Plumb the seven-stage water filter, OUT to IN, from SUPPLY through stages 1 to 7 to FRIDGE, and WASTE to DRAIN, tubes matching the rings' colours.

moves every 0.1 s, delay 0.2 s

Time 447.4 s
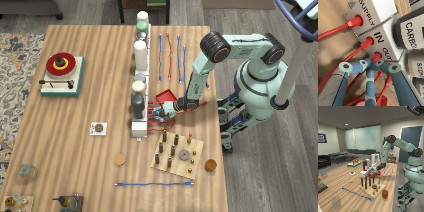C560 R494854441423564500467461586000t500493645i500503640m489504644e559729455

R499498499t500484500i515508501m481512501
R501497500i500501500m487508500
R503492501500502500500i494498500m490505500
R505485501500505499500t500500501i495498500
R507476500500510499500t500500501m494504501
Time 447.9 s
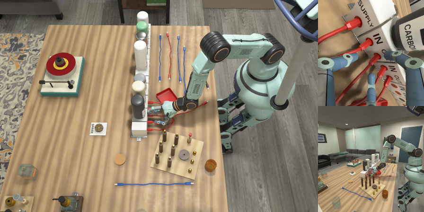C560 R493853440423564499467461586059t500462645i534519647m470518646e559728455

R510468500500515499500t500501501m499501501
R517465503500520499500t500503501m506496501
R522463506499524498500t500504500m508495500
R527464509499526498500
R530467512500526498500
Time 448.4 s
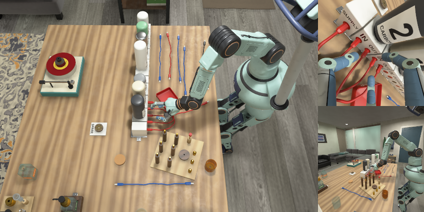C560 R498839441426565516486462591060t500463647i529517647m463521647e568717453

R532468514500526498500m502499500
R532469515499527498500
R532472515499526498500
R532476514499527498500
R531488514499527498500
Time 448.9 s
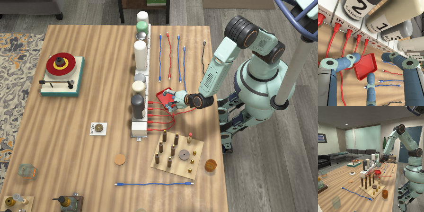C560 R515821449442568546528464589052t500466647i529517647m470517647e581704453

R531501515499527498500
R530516515499526499500
R530526515499526499500
R530530515499526499500
R530532516498526499500
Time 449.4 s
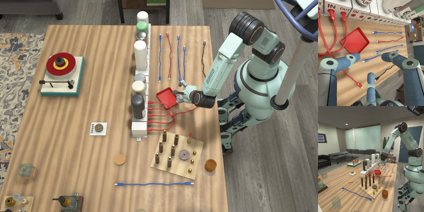C560 R533818457472571565566465567052t500466647i529517647m470517647e584702453

R529532516498525499500
R526531514498525500500
R520530512498526500500
R514529511498525500500
R507526508498522500500
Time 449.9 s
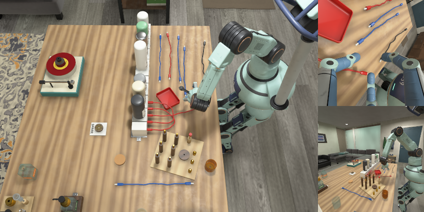C560 R550835465505573569589466530052t500466647i529517647m470517647e574711451

R504522506498518500500
R501514504499512500500
R500507502499507500500
R500503501
hold
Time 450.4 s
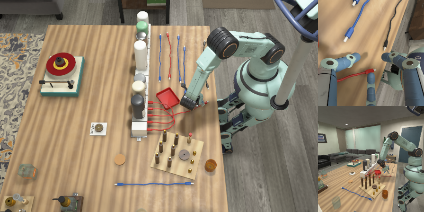C560 R555847469529574560594466496052t500466647i529517647m470517647e565721454

hold
hold
R502501495500502500500
R504503489501505500500
R506506481501509500500
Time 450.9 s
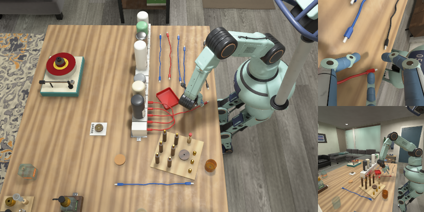C560 R555848469531575559594466494052t500466647i529517647m470517647e564722454

R507508475500511500500
R506507479500509500500
R505505487500506500500
R502503494
R501501498
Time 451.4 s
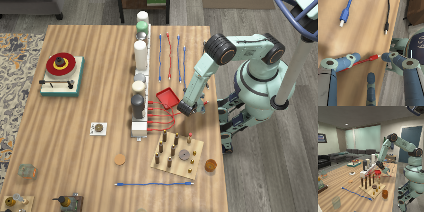C560 R558851459539574555592467480052t500466647i529517647m470517647e563726450

R500500500
hold
Rt500505500i496497500m505497500
R501503502500501500500
R503506504t500505500i496497500
R505510507t500505500i495498500m505497500
R506513508t500505500i495498500m505497500
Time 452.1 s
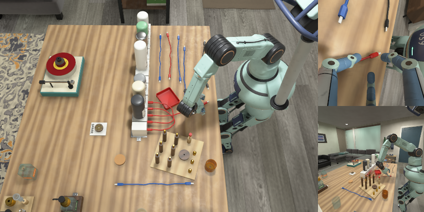C560 R559852458540574554592467478046t500469647i527515647m473516647e563727449

R505514507t500505500i495498500
R503512505t500505500i496497500m505497500
R501509503t500505500i496497500m505497500
R500506501t500505500i496497500m505497500
R501504501t500505500i495497500m505497500
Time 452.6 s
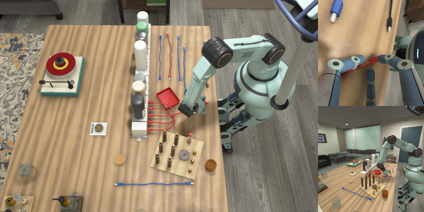C560 R561859462540574554591466477032t500477647i521512647m479512647e561731449

R501504500499500500500t500504501i495497500m505497500
R501505500t500503501i495497500m504497500
Rt500503501i495497500m504497500
R501504500t500502501i495497500m504497500
Rt500502501i495497499m503496500
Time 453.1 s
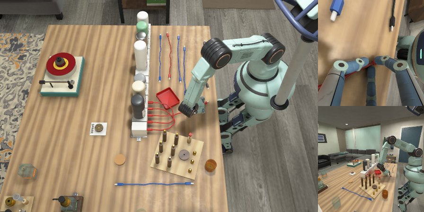C560 R561861462540575553592467478014t500487645i514508647m488508647e560732449

Rt500502502i495497500m504496500
Rt500502501i495497499m504495499
Rt500498501i495498500m505495499
R502503501i495497500m501497499
R502499501i495498500
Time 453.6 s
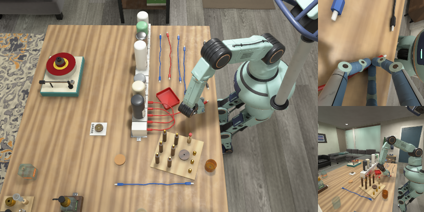C560 R561861462540575553592467478005t500491646i509504647m491508648e560732449

R502494501i495497500
R501486501t500507497i491495494m511492494
R500478500t500520489i477487481m526484481
R500473500t500521488i476487479m528483479
R500471500t500518490i478488482m525486482
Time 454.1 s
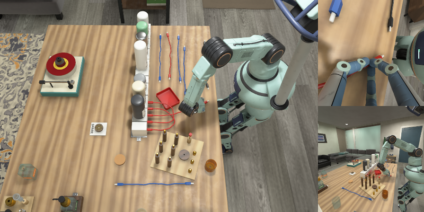C560 R561858462540575553592467478002t500488647i503501647m490506648e561730450

R500475500
R500483500
R500491500
R500497500
hold
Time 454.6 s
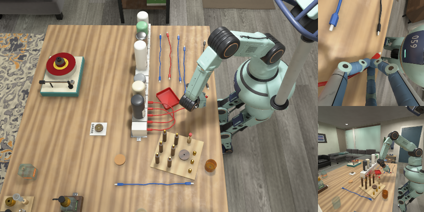C560 R561845462540575553592467478000t500491646i503501647m492505647e566719453

hold
Rt500515492i498500496m511493491
Rm514492490
hold
Rt500513492i494495493m515490489
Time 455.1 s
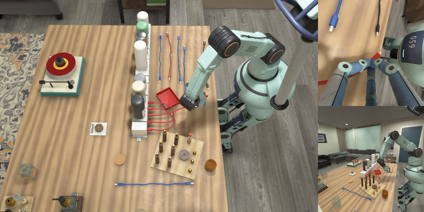C560 R561844462540575553592467478000t500492646i503503646m492506647e566719453

hold
Rm515489488
hold
hold
Rm515489488
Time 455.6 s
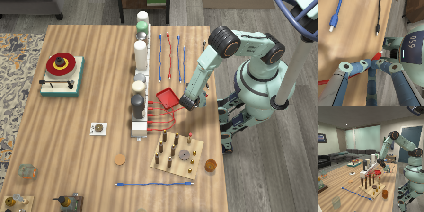C560 R561844462540575553592467478000t500494645i503504643m492507646e566719453

hold
hold
R499500501500497500500m516488488
R496500501501494500500m516488487
R491500501501489500500
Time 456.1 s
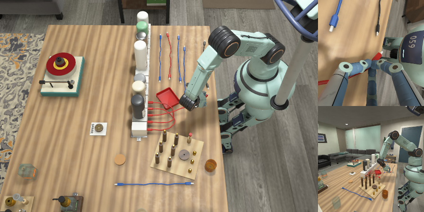C560 R561844462540575553592466478000t500494645i503504643m492508646e566719453

R487500501501484500500
R483500502501479499500
R481500502502476499500
R480500502502475500500
R480499502501475500500
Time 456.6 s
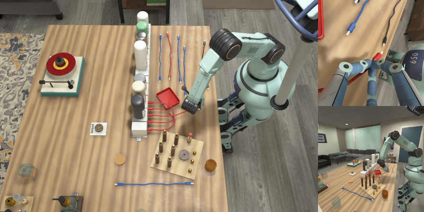C560 R554844464524573564594465504000t500494645i503504643m492508646e567720450

R480499503501475500500
R480500504502474501500
R480500503502474501500
R481500503502475501500
R480500504501475501500
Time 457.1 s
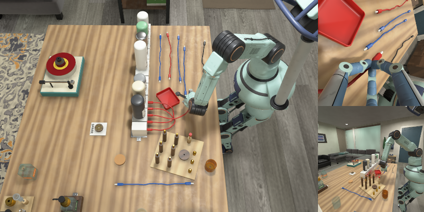C560 R542844465492571570582465545000t500494645i503504643m492508646e570719447

R480500505501475501500
R480499505502475501500
R480499504502474501500
R479500504501474501500
R479500505501474502500
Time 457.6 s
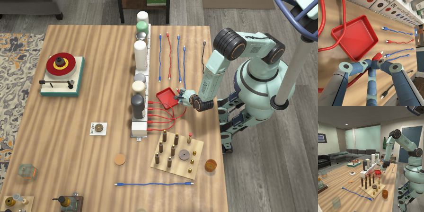C560 R530844467460569561553463576000t500494645i503504643m492508646e571717449

R479500505501474502500
R480500504501475502500
R479499505501475502500
R478499505501474502500
R479500505500474501500
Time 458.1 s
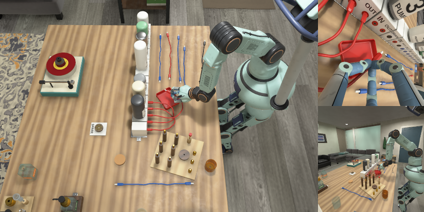C560 R518844469435567537513463592000t500494645i503504643m492508646e568716456

R480500505500475501500
R480501505500476502500
R481504505500478502500
R485510504500483501500
R489515503500489501500
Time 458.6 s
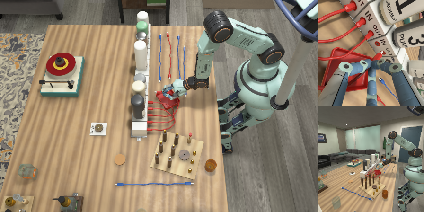C560 R507844471424565505473462588000t500494645i503504643m492508646e562716472

R493517501
R495516500499498500500
R497512500
R499507501
hold
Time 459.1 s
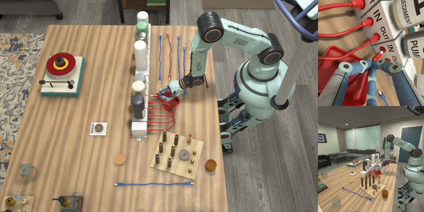C560 R502852472424564494461462584000t500494645i503504643m492508646e555724479

hold
hold
hold
R499500499
R497499498501501500500
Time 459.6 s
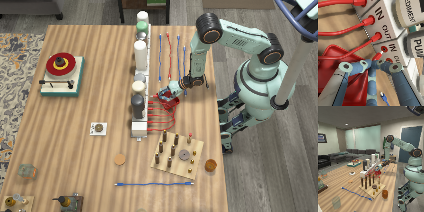C560 R502853472424564494461462584000t500494645i503504643m492508646e554725479

R496498498
R497497498500501500500
R497499499500501500500
R496501500
R495503501
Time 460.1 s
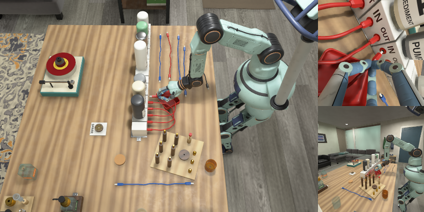C560 R501852471424564495462462584000t500494645i503504643m492508646e554725478

R495503502
R495502502
R495499500
R495498499
R493499499
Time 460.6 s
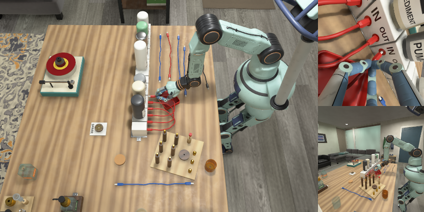C560 R498854472424565495463462584000t500494645i503504643m492508646e554726478

R492500500
R491500500
R490499500
R491500500
R489499500
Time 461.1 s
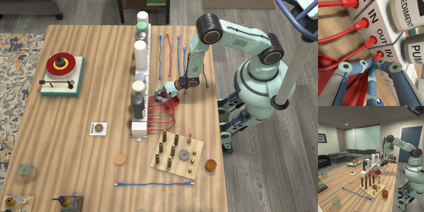C560 R496853472424565495462462584000t500494644i503504643m492507645e554726478

R488500500m517488487
R487500500
R486500500
R485500500500500501500m518490487
R483500500m518490486
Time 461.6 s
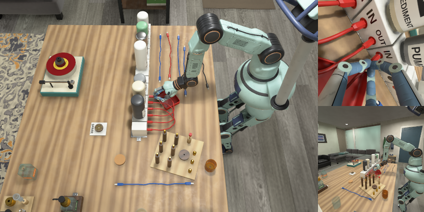C560 R495853472424565496462462584000t500493645i502503641m491505645e554726479

R482499500i496495497
R498501500500500500500i494492495m520492486
hold
R499503499i495493496m521492486
Ri496495497
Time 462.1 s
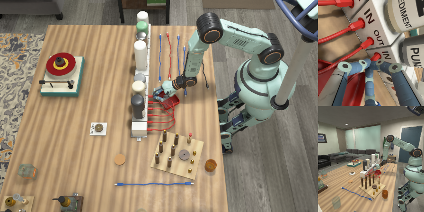C560 R494853472425566496462462584000t500492645i501503641m489502644e554725479

hold
Ri497495497
R500501499
R503501499m521492485
R504501499
R505501499
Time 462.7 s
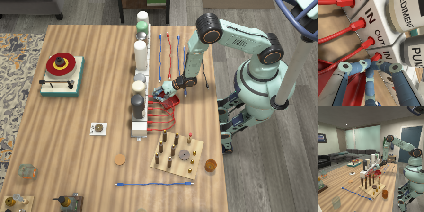C560 R494853472425566496462462584000t500493645i501504641m489503644e554726479

R505501499
hold
hold
R503501500t500488501i516506505m492508503
Rt500469501i527512505m479516503
R503500500t500464500i527512505m474519502
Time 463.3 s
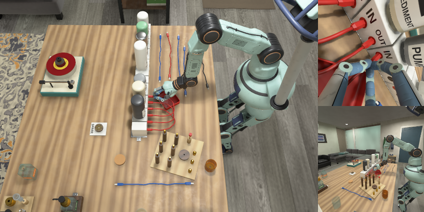C560 R495853472425566496462462584000t500494645i502505641m490503644e554726479

Rt500474500m480512501
R500499500t500492500m488505501
R501498499
R502493499500499499500t500501501
R504486500500497499500t500502501m495499501
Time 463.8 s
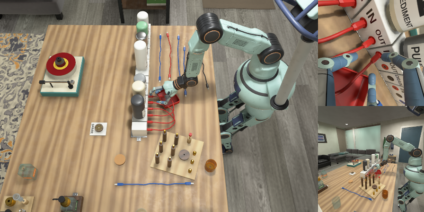C560 R495853472425566496462462584056t500461645i529517647m471520646e554725479

R508478502500493500500t500502501m500498500
R514473504500489499500t500502501m504497500
R523475509500485499500t500503500m505498500
R532481516500482498500
R539491522500481498500
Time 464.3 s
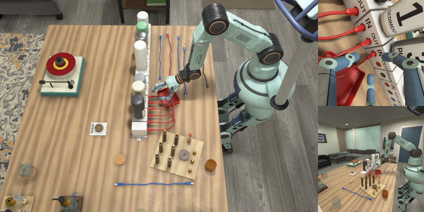C560 R500843473427567486451462578055t500464647i530517647m468518647e560716483

R545498526501480498500
R547502527501480498500
R548503527500480498500
R547503527500480498500
R548503528501480498500
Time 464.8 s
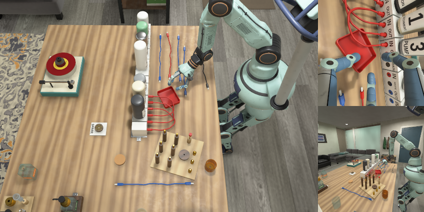C560 R523839484438569463425463556052t500466647i530517647m470517647e566709502

R548503528501480498500
R547503528501480498500
R546503527502480498500
R548503528502479499500
R546504527502480499500
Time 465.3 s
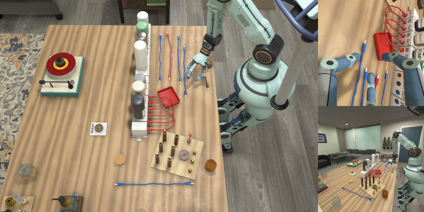C560 R549840498457571444410465524052t500466647i530517647m470517647e575709524

R543506525502480498500
R534511518502480498500
R525516512502480498500
R514520505502482499500
R505521500502485499500
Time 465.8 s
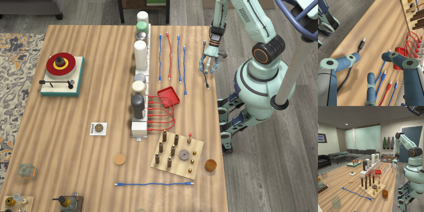C560 R572844510480573435407465489052t500466647i530517647m470517647e584710539

R501516497501490499500
R500509497501494499500
R500504499
R499501500500499500500
hold
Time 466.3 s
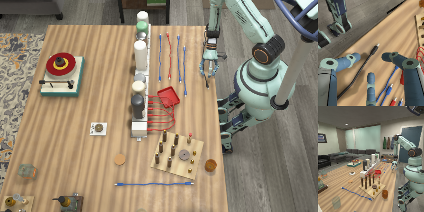C560 R575852510495575434411467469052t500466647i530517647m470517647e578718541

R500500500
R500501499t500505500i495498500m505497500
R500503496
R499506493500501500500t500505500i496498500
R498509489t500505500i496497500m505497500
R497512487499501500500t500505500i496497500m505497500
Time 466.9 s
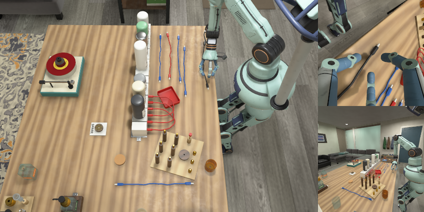C560 R575852509496575434411467469046t500469647i527516647m473515647e577719541

R497513488t500505500i496497500m505497500
R497512491500501501500t500505500i495497500m505497500
R498510494t500505500i495497500m505497500
R500507497500501500500t500505500i495498500m505497500
R500505499t500504500i495497500m505497500
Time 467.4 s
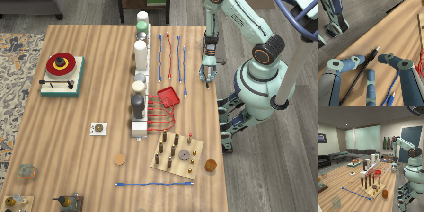C560 R573858503494574433410467471032t500477647i521512647m480512647e572725541

R499505500t500503501i495497500m505497500
R499505500t500502501i495497500m504497500
Rt500501502i495497500m504497500
R499504500t500501502i495497500m503496500
Rt500501502i495497500m503496500
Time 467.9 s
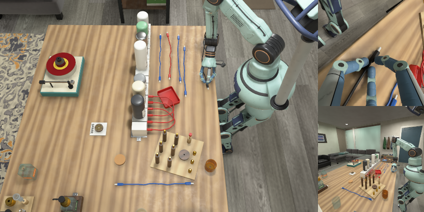C560 R573861502494574433410467471013t500487645i514508647m488508646e570727541

Rt500501502i499499499m503496500
Rt500502501m504496500
Rt500503501m505496500
Rt500503501m500498500
R498499499t500499500i499499500m503496498
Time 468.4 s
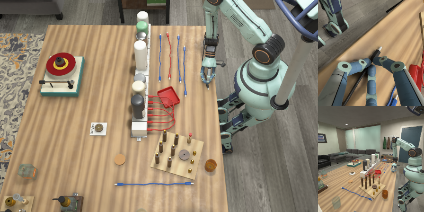C560 R573861503494574433410467471006t500491646i512506647m492507647e570727542

R498494499t500514492i481489488m520486485
R500486499t500528480i466481471m536476466
R501478500t500530478i467481469m537476462
R501473500t500523484i477486480m531480472
R500471500t500518489i485490488m525483480
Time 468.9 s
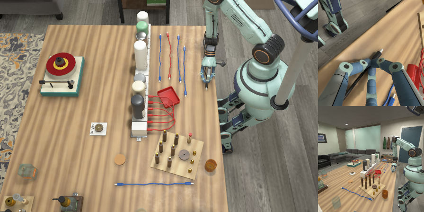C560 R573858502494574433410467471000t500493646i504503643m493506647e572724540

R500476500t500517489i486491489m524484481
R500483500
R500491500
R500497500
hold
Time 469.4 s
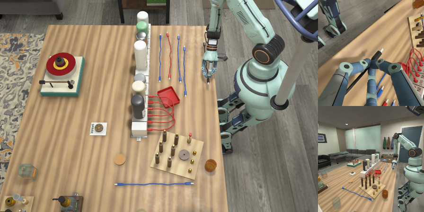C560 R573845503493574434410467471000t500493646i503502643m493506647e578711534

hold
R499501496
R497502491500499500500
R494504482
R491505473500499500500
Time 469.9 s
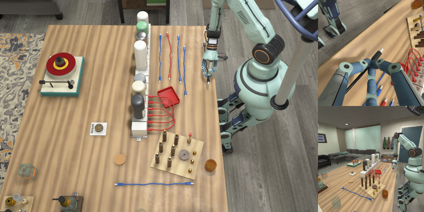C560 R573844502494574433410467471000t500493646i503502643m493506647e578711533

R488507465500498500500
R486508461500498501500t500519488i483490487m526483479
R486509458500498501500t500523485i479487482m530480473
R487508458500498500500t500526482i476485477m534478468
R488508458499498500500t500529478i473483472m537477462
